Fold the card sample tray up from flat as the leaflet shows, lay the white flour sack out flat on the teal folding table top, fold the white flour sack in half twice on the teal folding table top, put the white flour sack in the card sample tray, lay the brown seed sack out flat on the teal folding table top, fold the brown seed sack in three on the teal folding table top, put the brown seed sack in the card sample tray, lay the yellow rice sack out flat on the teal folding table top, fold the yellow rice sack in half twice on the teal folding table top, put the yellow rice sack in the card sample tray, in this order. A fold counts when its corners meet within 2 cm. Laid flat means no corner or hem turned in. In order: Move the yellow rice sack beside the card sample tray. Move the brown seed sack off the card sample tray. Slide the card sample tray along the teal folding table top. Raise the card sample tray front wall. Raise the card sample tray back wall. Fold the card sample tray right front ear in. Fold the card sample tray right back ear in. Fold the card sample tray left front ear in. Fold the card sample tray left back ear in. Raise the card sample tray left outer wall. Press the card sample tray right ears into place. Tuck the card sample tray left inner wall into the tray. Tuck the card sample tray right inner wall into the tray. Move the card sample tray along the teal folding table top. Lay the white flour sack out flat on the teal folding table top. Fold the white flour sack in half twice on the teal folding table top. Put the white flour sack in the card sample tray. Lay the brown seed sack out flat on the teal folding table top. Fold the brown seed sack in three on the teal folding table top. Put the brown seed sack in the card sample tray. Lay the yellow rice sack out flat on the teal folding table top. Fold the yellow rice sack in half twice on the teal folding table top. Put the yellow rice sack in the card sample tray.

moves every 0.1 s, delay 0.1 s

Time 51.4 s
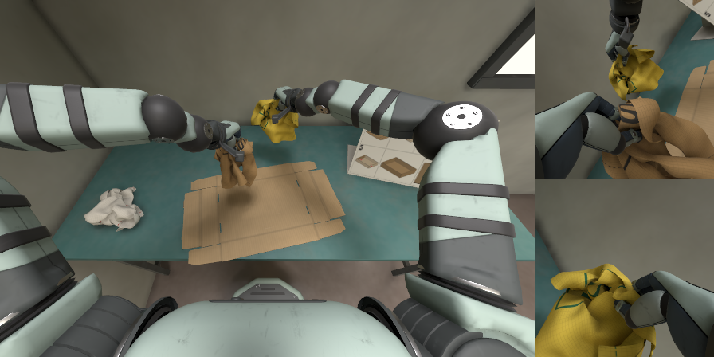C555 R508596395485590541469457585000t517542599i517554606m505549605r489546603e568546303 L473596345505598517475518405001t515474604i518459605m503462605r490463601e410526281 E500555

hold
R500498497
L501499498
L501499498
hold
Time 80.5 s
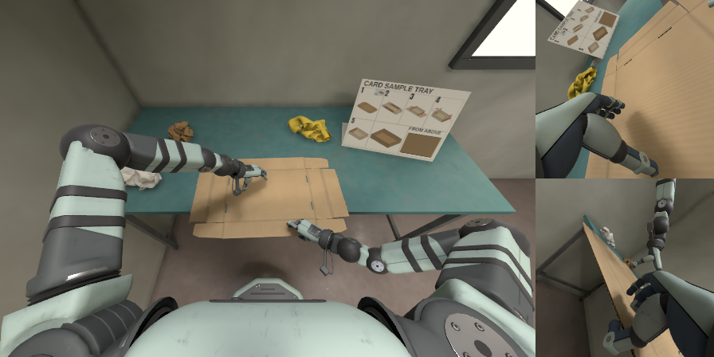C555 R523666306459586529430450550028t513511591i513568591m505536563r491534555e610592276 L483655348500600502414501448081t513511603i518411604m503410606r489410602e422558303 E500555

L502517488499507500500
L500521496
L499522499
L499520499
L498516497
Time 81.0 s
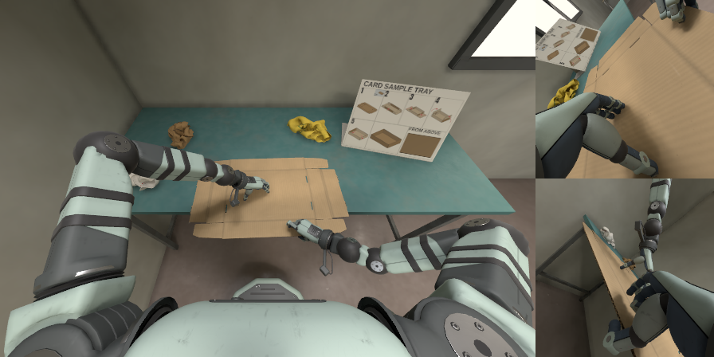C555 R523667306459586529430450550028t513511591i513568591m505536563r491534555e610592276 L484663343501600501409501459081t513511603i518411604m504410605r489410602e423563304 E500555

hold
hold
Lt501497501
hold
Lm499497501
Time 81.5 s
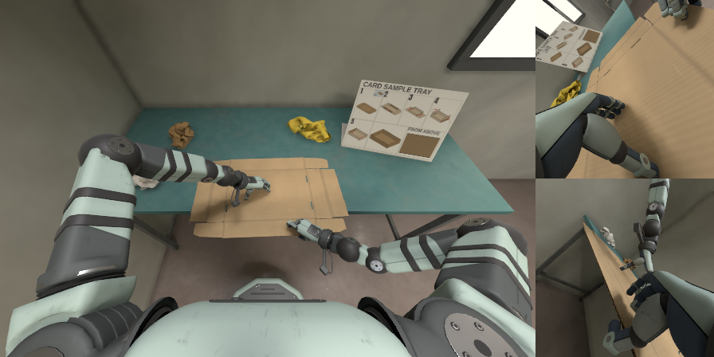C555 R523667307459586529430450550028t513511591i513568591m505536563r491534555e610593278 L485663344502600502409503459081t512513602i518411604m504412604r489410602e423564306 E500555

Lt501495501
Lm499496501
Lt501494502
Lm499496502
Lt501494502
Lt501493502
L497516497t501493502m499496501
Lt501492502m499496501
hold
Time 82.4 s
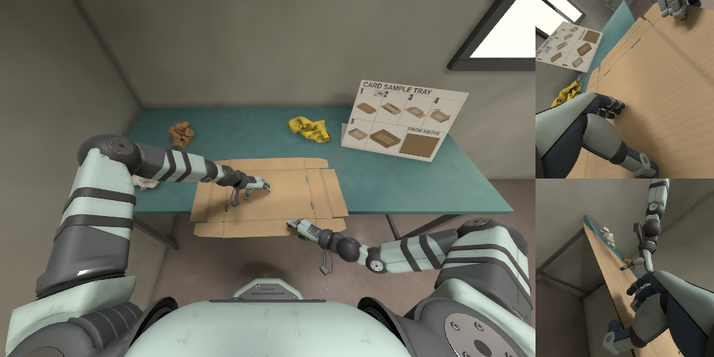C555 R523667307459586529430450550028t513511591i513568591m505536563r491534555e610593278 L485663344502600503409503459081t513512603i518411604m504411605r489410602e423564306 E500555

R499500501500501500500 Lt501491502m498495501
R491501503500503500500
R483501506500504500500
R479501506499505500500 Lt501493501
R480500506499506500500 Lt501494501
R484494505500504500500 Lt501495500
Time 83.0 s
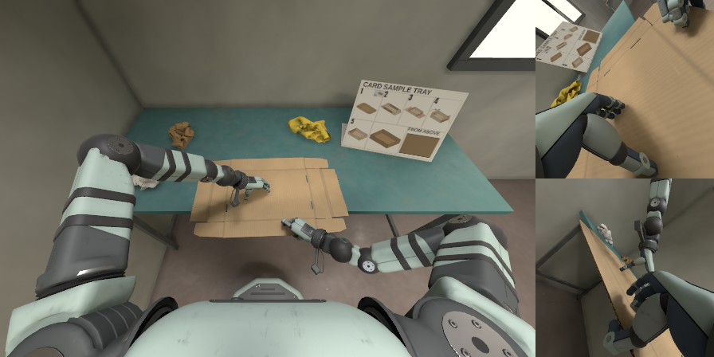C555 R517667309461586532433450554028t513511591i513568591m505536563r491534555e606597281 L485663344502600502409503459081t512511603i518411604m503410606r489410602e423564306 E500555

R489487505500503500500 Lt501496500
R494479507t500501500 Lm499496500
R497474510 Lt501495501
R498473516t500503499
R498475520t499504498 Lt502494502
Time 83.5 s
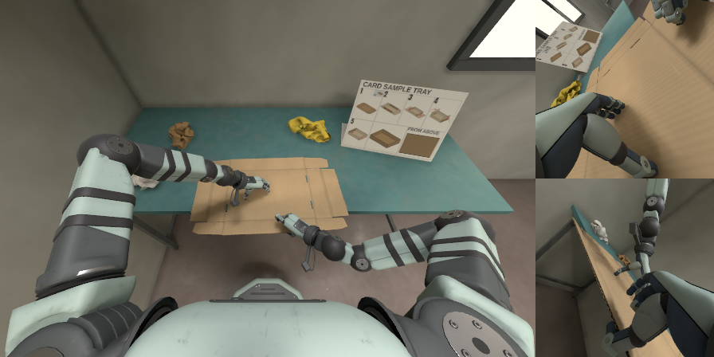C555 R512660311463587533435450558031t514508592i513568591m505536563r491534555e604596284 L485663344502600502409503459081t512511602i518411604m503410605r489410602e423564306 E500555

R497479525t499505497e503480505 Lm499497500
R497484528t498506497
R497492531 Lt502495501
R497499532t497505497
R498506531 Lt503495501m501497501
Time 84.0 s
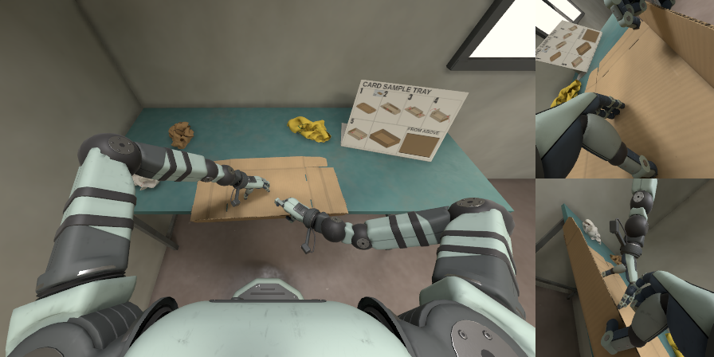C555 R511652323462586533436450558029t515510591i513568591m505536563r491534555e604587287 L485663345501600502409502459081t511511602i518411604m501410605r489410602e423564306 E500555

R498510528t496503498 Lm502498501
R499513521 Lt504496501
R500515513t496501499 Lm503499501
R501511508t496499499
R501509506501500499500t496498500
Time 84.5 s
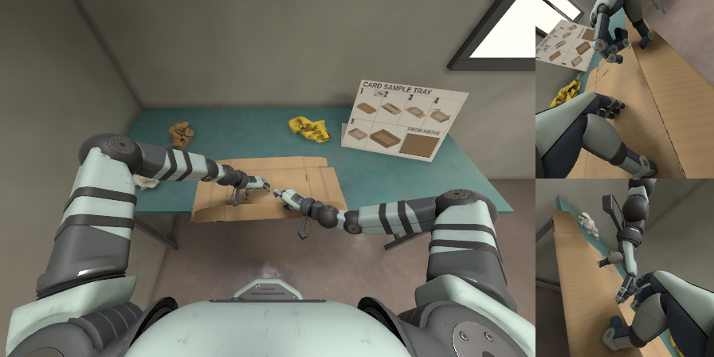C555 R510656333462586533436450558024t514515589i513568591m505536563r491534555e600587292 L485663345501600502409502459081t512510602i518411604m502409605r489410602e423564307 E500555

Rt496497500 Lt504496501m503500501
Rt496496500
Rt496495500 Lt505497501m503501501
Rt496495501 Lm504501501
Rt496495501
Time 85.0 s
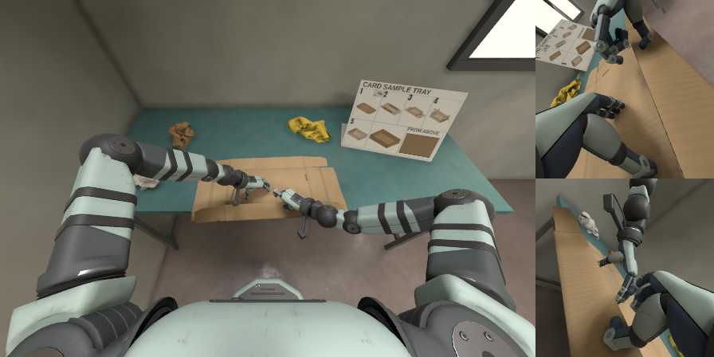C555 R510656333462586534436450558025t513514589i513568591m505536563r491534555e599587292 L485663345501600503409502459081t512510602i518411604m502409605r489410602e424564307 E500555

R502512506t496494500 Lt505496501m504502501
R502516506t495494500 Lt505496501m504502502
R502517505
Rt496493500
Rt497492500 Lm504503502
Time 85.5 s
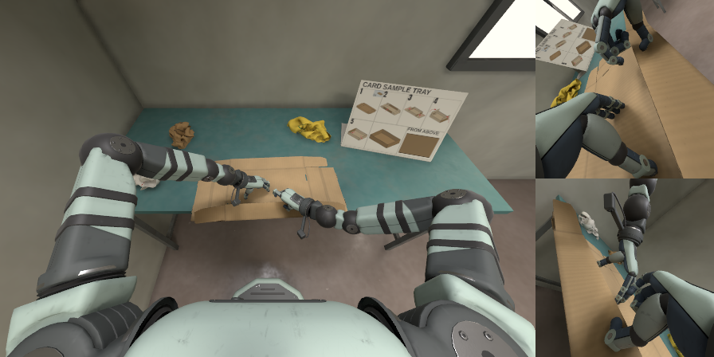C554 R510657334462586534436449558025t512514590i513568591m505536563r491534555e599588293 L485663346501600503409502458081t512510602i518411604m503409605r489410602e424564307 E500555

Rt498491500
Rt498490500 Lt506497501m504504501
hold
Rt499489500
R503512504 Lm504504501
R503502498t499488499
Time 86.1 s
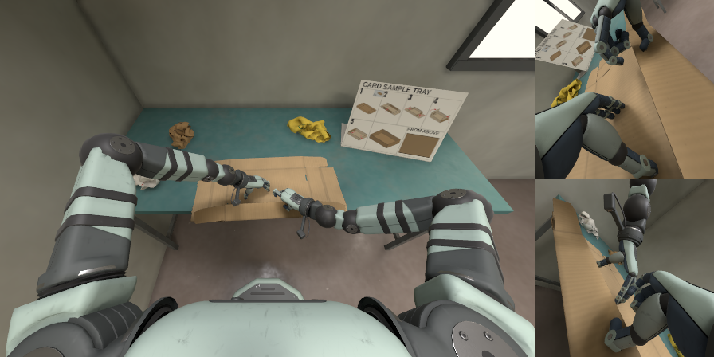C555 R510656334462586534436449558025t512514591i513568591m505536563r491534555e599587293 L485663346501600503409502458081t513511602i518411604m503409605r489410602e424564307 E500555

R503490490t498488499e510496492 Lm504504502
R503480485e514492489 Lm503504502
R503475483500500500500t499497498e514488489 Lm502504502
R504477484498501498500t500501498 Lt503495501
R506479489496503496500t501503498 Lm501504502
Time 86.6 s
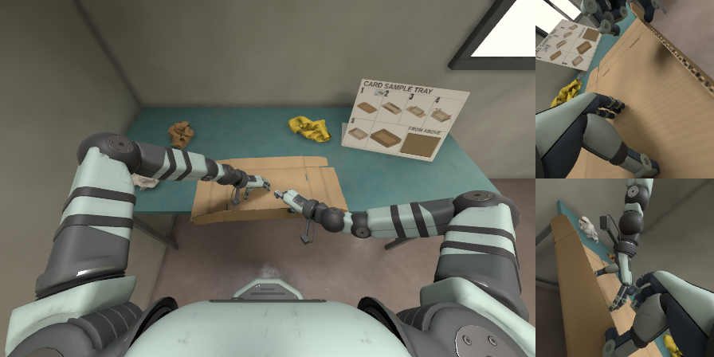C555 R511647326464587533436451559037t511502591i513568591m505536563r491534555e604583288 L485663345501600503409502459081t514511602i518411604m505410605r489410602e423564306 E500555

R508482498493506494500t501505498 Lt503495501
R511483504490509491500t502506499
R512484508489510490500 Lt502495500
R512485509491510491500 Lt502495501m501505503
R508491506495506494500t501501500
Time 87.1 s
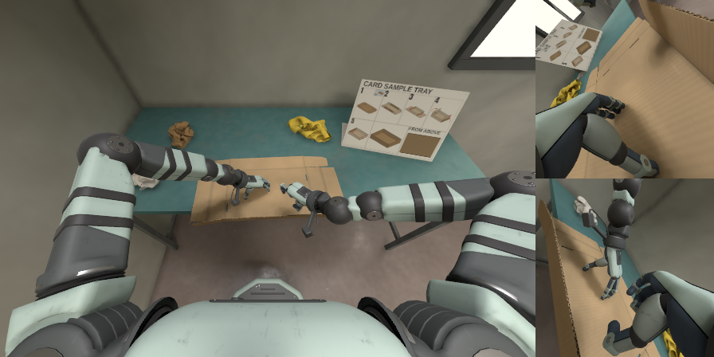C555 R517637326480595523440469574029t513510591i513568591m505536563r491534555e605566288 L485663345501600502409502459081t514511602i518411604m504410605r489410602e423564306 E500555

R504497502t500501500 Lt502494502
Lm501505502
hold
Lt502494501
Lt502495501
R499501501
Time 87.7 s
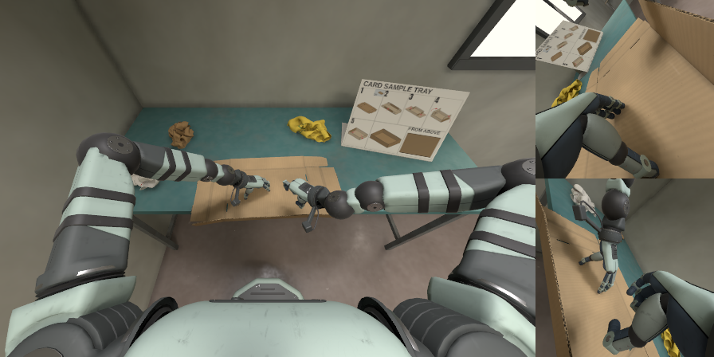C555 R518635327484596521442474577028t513511591i513568591m505536563r491534555e603560289 L485663345502600503409503459081t513512602i518411604m503410605r489410602e423564306 E500555

R498501501 Lt502495501
R499501501
hold
hold
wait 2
Lt501495501
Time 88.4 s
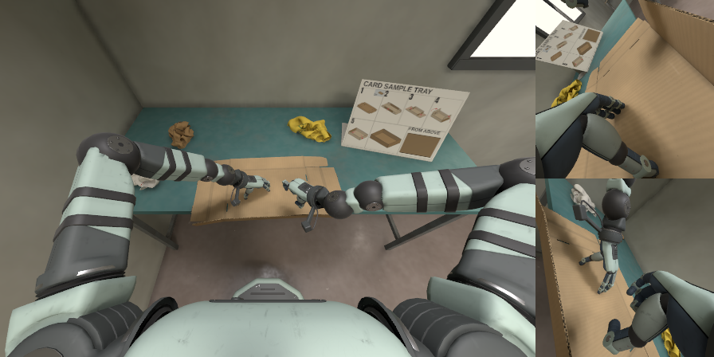C555 R518635327484596521442474577028t513511591i513568591m505536563r491534555e602560289 L485663345502600503409503459081t513511602i518411604m503410605r489410602e423564306 E500555

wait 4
Lm501506501
hold
L497516494
Lm502506502
hold
hold
hold
Lm502506503
hold
hold
hold
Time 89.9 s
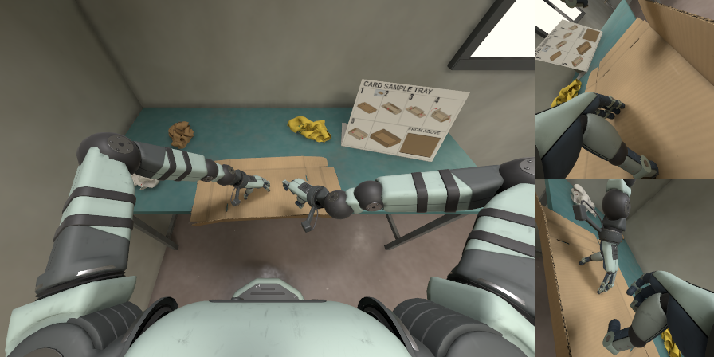C555 R518635327484596521442474577028t513511591i513568591m505536563r491534555e602560289 L485663345501600503409502459081t513511602i518411604m503410605r489410602e423564306 E500555

Lm502507502
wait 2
L497516493 B501499501
L496516490 B504497503
L496516488497501502500 B506495505
L496516487497502502500 B508493507
L495516485 B509492508
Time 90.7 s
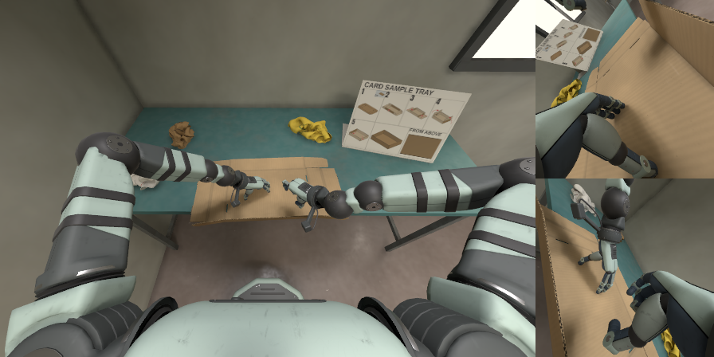C555 R518635327484596521442474577028t513511591i513568591m505536563r491534555e602560290 L485663343501600502409502459081t512511602i518411604m503409605r489410602e423563306 E500555

L495516485498502502500 B510491508
L495516485498503502500 B510491508
L495516485m502508502 B510492508
L495516486 B509493507
L495516488497501502500 B507494505
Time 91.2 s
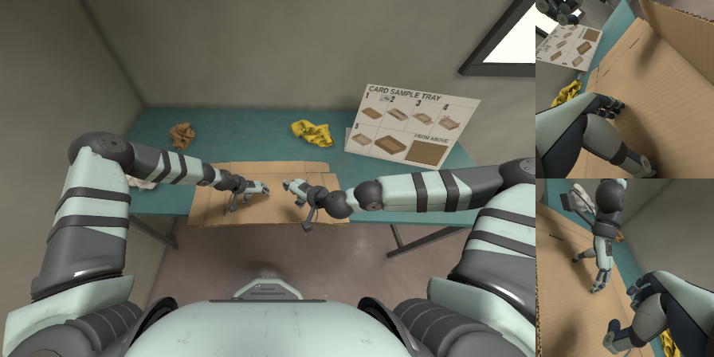C555 R518636327484596521442474577028t513511591i513568591m505536563r491534555e602560289 L484663338501600503408502462081t513511602i518411604m503410605r489410602e421562305 E500555

L495516491m502508503 B504496503
hold
L496516494498501502500
hold
L497516494t501494501
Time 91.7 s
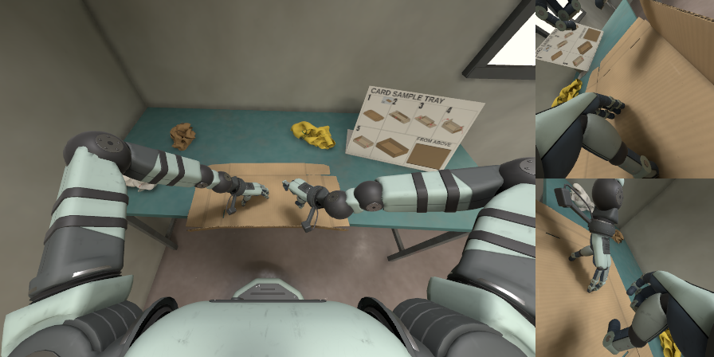C555 R518635327484596521442474577028t513511591i513568591m505536563r491534555e602560289 L484663337502600503407503463081t513512602i518411604m504410605r489410602e420562304 E500555

hold
hold
L500500500500500500500
hold
Lm501506501
L498503498t499501500m499499499
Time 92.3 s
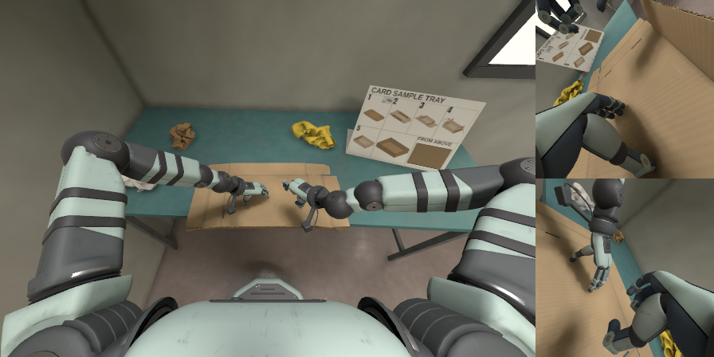C555 R518636327484597521442474577028t513511591i513568591m505536563r491534555e602560288 L484662336503600503407504463081t514508603i518411604m506416607r489410602e420561303 E500555

L498505497499500501500m499498499
L497507497498500502500t500500501m499497499
L496509497m499496499
L495511496498500501500t501499500m499495499
L495513496498500501500
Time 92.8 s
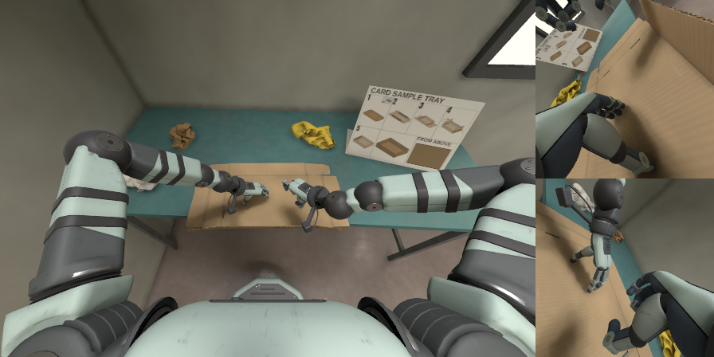C555 R518635327484596521442474577028t513511591i513568591m505536563r491534555e602560289 L484662336501600502407502463081t512507604i518411604m504414606r489410602e420561304 E500555

L495514496498500501500t502499500m499495500
L495514496m499495500
Lt503500500
Lm499495500
Lm499494500
Lt504501500
Lm499494501
hold
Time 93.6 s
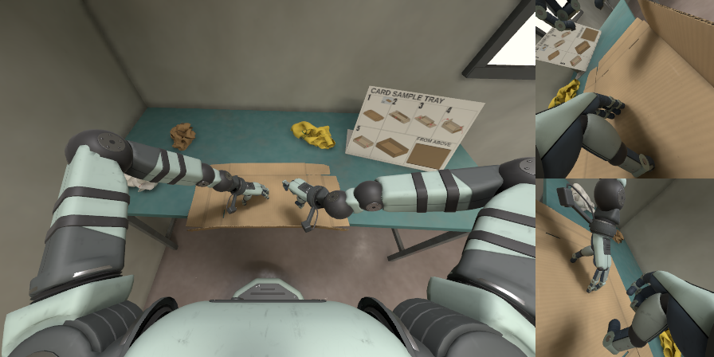C555 R518636327484596521442474577028t513511591i513568591m505536563r491534555e602560289 L484663336501600501407501464081t512506603i518411604m503412605r489410602e421561305 E500555

Lt505501500m499493501
hold
L496514496
Lm498492499
hold
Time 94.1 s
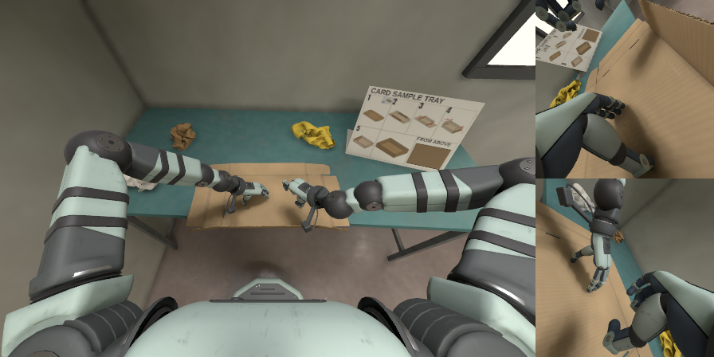C555 R518636327484596521442474577028t513511591i513568591m505536563r491534555e602560289 L484662337501600502407502464081t512505603i518411604m504411606r489410602e421561305 E500555

Lt505501500
hold
Lt506501500m500499500
Lm500500501
Lm500501501
Lm500502501
Lm500503501
Lm500504501
hold
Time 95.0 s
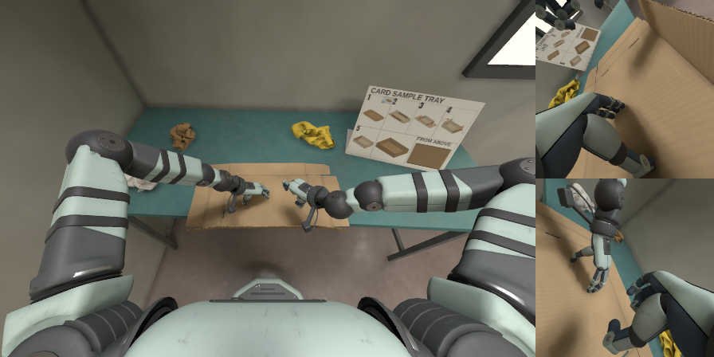C555 R518636327484596521442474577028t513511591i513568591m505536563r491534555e602560289 L484663336500600501407501464081t513507602i518411604m503406604r489410602e421561304 E500555

Lm500505502
Lm500506502
Lm500507502
Lt506500501
Lm500508502
Lm500508502
Lm500508502
Lt506499500m501509502
hold
Lm501510502
hold
Lm500511502
hold
Lm500512502
hold
Lm501513502
hold
Lt505499500m501514502
hold
Lm500515502
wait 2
Lm501515502
Lt504498500
Lm501516502
Lm501516503
hold
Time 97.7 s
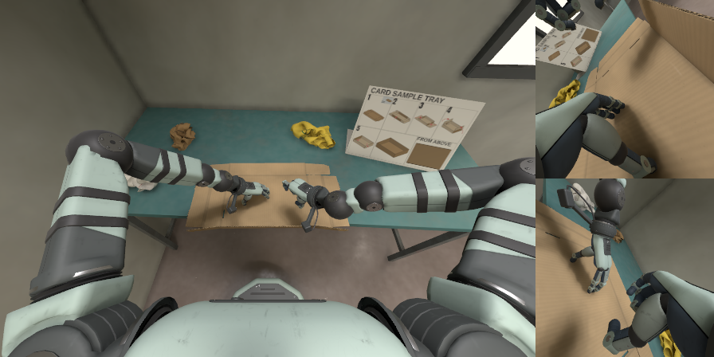C555 R518636327484596521442474577028t513511591i513568591m505536563r491534555e602560289 L484663336501600502407502464081t513508602i518411604m503409605r489410602e421561304 E500555

R499501503499501500500t500501500
R497506520496505498500i500499500 Lt504498501m501516503
R494511539492509496500 Lm501517502
R492513548490512495500 Lt504498501m501517502
R493513549490513495500e460497525
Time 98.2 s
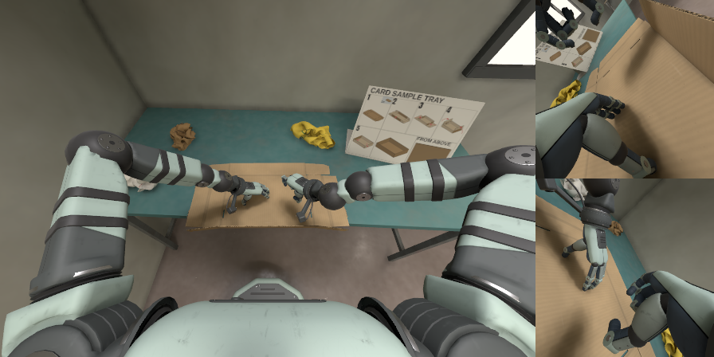C555 R517638335488598516447480582027t513512591i513567591m505536563r491534555e594557295 L484663337502600502407502464081t513509602i518411604m503410605r489410602e420562304 E500555

R493513547490512495500
R494513547490512496500
R494513548490512495500
R494513547491512495500
R494511544492511496500
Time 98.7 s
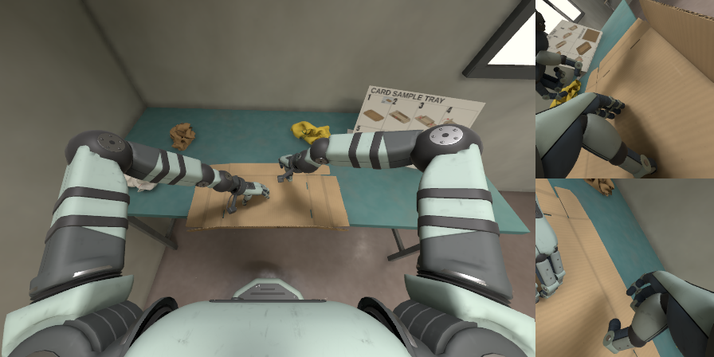C555 R514646361498600498467502594027t513512591i513567591m505536563r491534555e571558306 L484663336502600502407502464081t513509602i518411604m504410605r489410602e421561304 E500555

R495511540492510496500
R497513534493509496500
R498516525494506497500 Lm500516501
R499518515495503498500
R499520507496502499500
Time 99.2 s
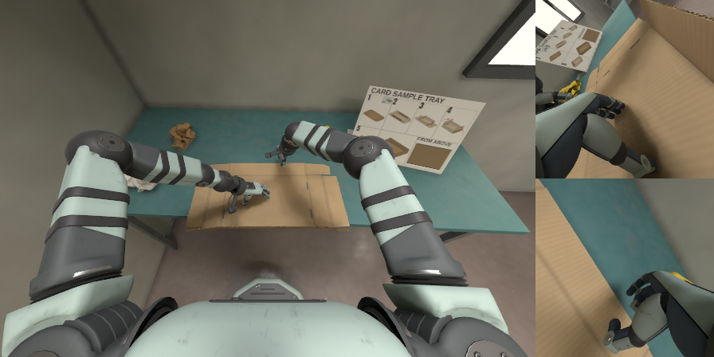C555 R512653380503598482484519597027t513512591i513567591m505536563r491534555e546570310 L484663336502600502407502464081t513508602i518411604m504411605r489410602e421561304 E500555

R500521503497501499500
R502523501497501499500e471538489
R502519497497501500500e483529491 Lm500514502
R500508491499500500500e503504500 Lm500513502
R499502485e520486507
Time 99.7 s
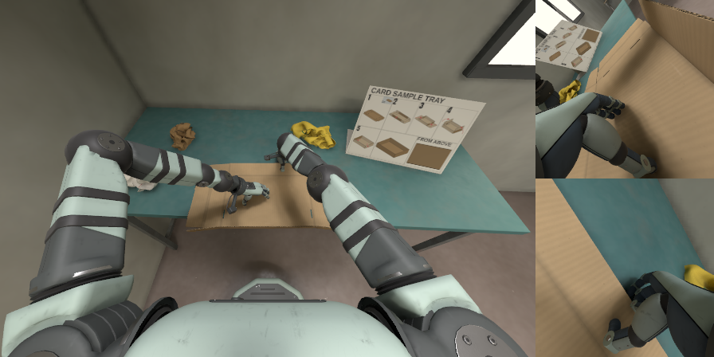C555 R512664381503597475486526596026t513512591i513566590m505536563r491534555e531587306 L484662336502600502407502464081t513508602i518411604m503412605r489410602e421561304 E500555

R499501482i500501502e528483508
R500496485499499499500m500501500e522487505
R500492488497499499500e509490503 Lm501512502
R500488490e509488502
R500486489502500500500i500496500e522486503 Lm500511502
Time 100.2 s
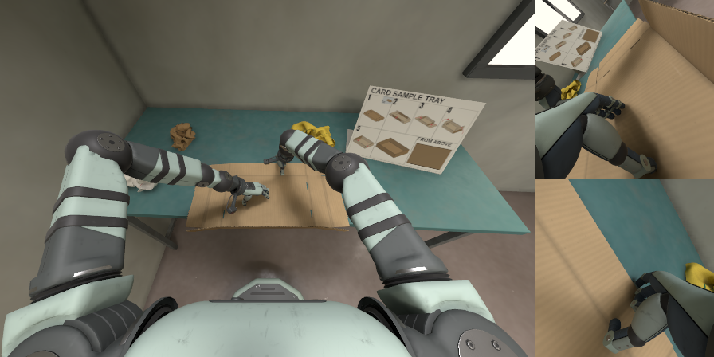C555 R512663375504596473486527595028t513512591i513570592m505537563r491534555e541579309 L484662336502600502407502464081t513508602i518411604m503412605r489410602e421561304 E500555

R500488490504500501500i500494499e524487502
R500492494
Ri501492498 Lm499510502
Ri501491498
Ri501490498
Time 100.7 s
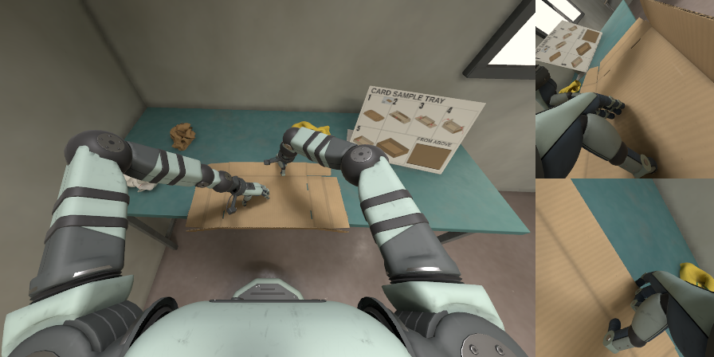C555 R512659372504597475486525596030t513512591i512572593m505537563r491534555e548575310 L484663336502600501407502464081t513508602i518411604m504412605r489410602e421561304 E500555

R499497498i501489497 Lm498509502
Ri502488497m500499500
R499497497t500495502i501492500 Lm498508502
R499495495t500491506i501496505
R499494494t500489510i501500511
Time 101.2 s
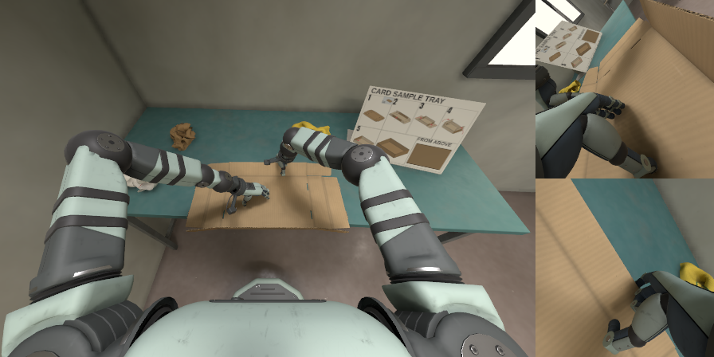C555 R512659372504597475486525596031t513510592i512572593m505536562r491534555e549574310 L484663336502600501407502464081t513508602i518411604m504412605r489410602e421561303 E500555

R499494493t500489511i502500513m500501500 Lm498507502
R499495492t500489507i502499509
R499496491t501490503i503495505
R499496490t500493500i503489503 Lm497506502
R499496489500498500500i503485504
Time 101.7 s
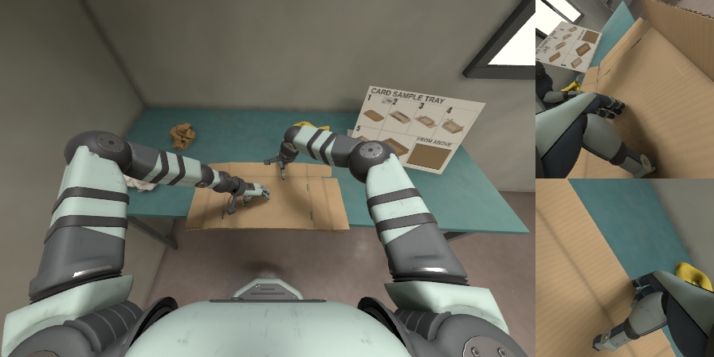C555 R513656370503597476487524596059t513492604i512591603m505537562r491534555e552572310 L484663335502600501407502465081t514509602i518411604m505412605r489410602e421561304 E500555

R499496489501498500500 Lm496505502
R498496488
R498496488501499500500 Lm496504502
R499496488 Lm496504502
R499495486500498500500
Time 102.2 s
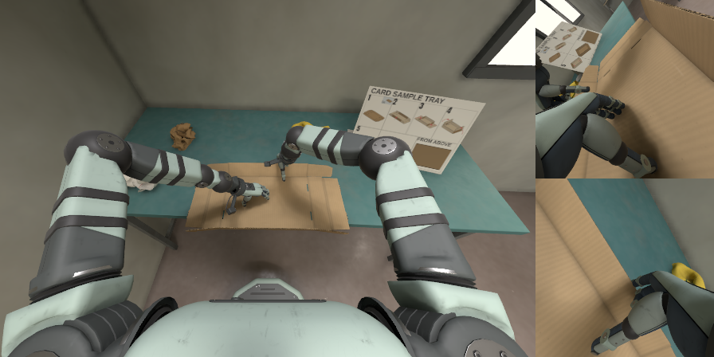C555 R513653367503598479487521597060t513490603i513589604m505537562r491534555e556569310 L484663335502600501406502465081t513508602i518411604m504412605r489410602e421561304 E500555

R499493481 Lm495503502
R500493475499499500500
R500494471497499500500
R500497471493499499500 Lm495502501
R499501473488499498500i500489502
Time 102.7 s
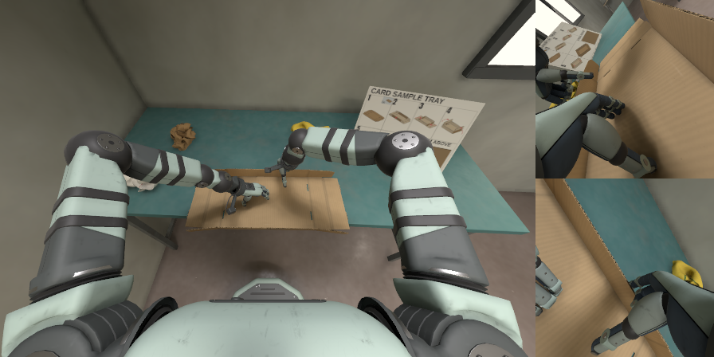C555 R513650357503597477486523596059t513490603i514587605m505537562r491534555e562565309 L484663336502600501406503465081t513508602i518411604m504412606r489410602e421562304 E500555

R499505476486499498500
R499510480488499498500e493510502 Lm495501501
R500511486491499498500e493512502
R500509489i501484504e496507501
R501509491e497506501
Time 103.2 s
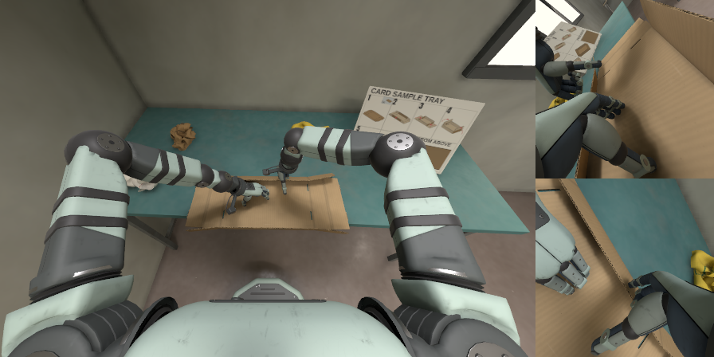C555 R512651349506592462487539591062t513490603i512593602m505537562r491534555e560565310 L484663336502600501406502465081t513508602i518411604m503411605r489410602e421561304 E500555

Re497505501 Lm496501501
hold
Ri503481505
Lm496500501
Ri504481505
R502510492
R502513492
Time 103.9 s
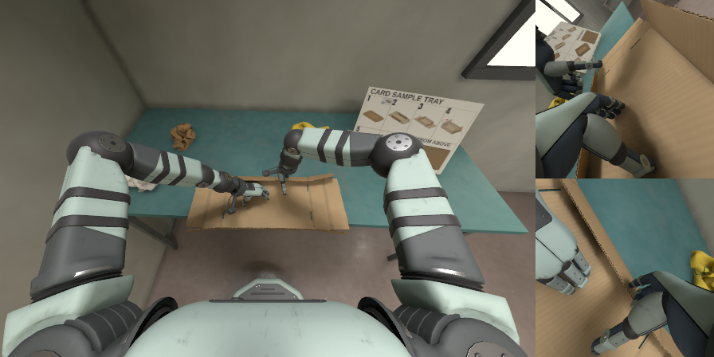C555 R512652349506593462487538592063t513489603i511593602m505537562r491534555e560566310 L484663336502600501406502465081t513508602i518411604m503411605r489410602e421562305 E500555

R502515492
R502515491494499499500i504482505
Lm496500501
Ri505483505
R502514491 Lm496499501
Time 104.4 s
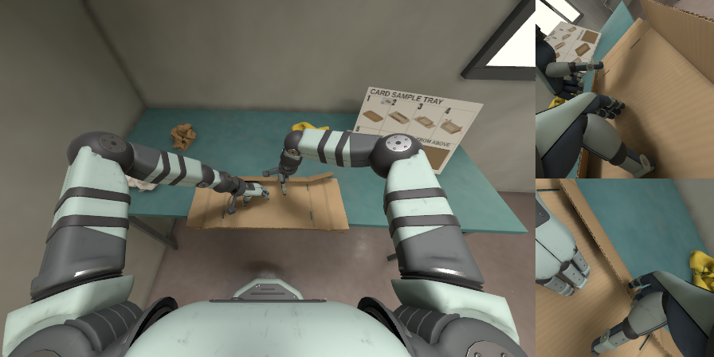C555 R512653350505593464487536592062t513489603i512592602m505537562r491534555e561567311 L484663336502600501406502465081t513507602i518411604m503411605r489410602e421562305 E500555

hold
Lm497499501
R502513491i505483505
R502507496498499500500
R502498502505499501500 Lm497499500
R501490508509499501500i505484504
R500483512511499502500i503487503
R500479516511499502500i502491502 Lm496499501
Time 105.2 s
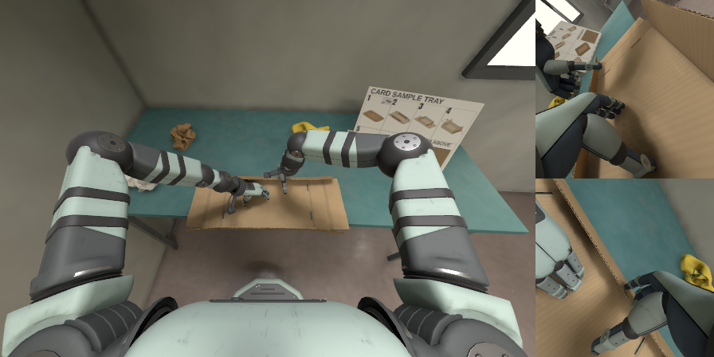C555 R513651351504596473486527595058t513489603i516583606m505537562r491534555e564565309 L484663336501600501406502465081t514508602i518411604m503411605r489410602e421562304 E500555

R500478518511499502500
R500473515512499502500i500497501
R500467510514500502500i496507499 Lm497499501
R500475505510500502500i495512497
R500490502504500501500i496511497
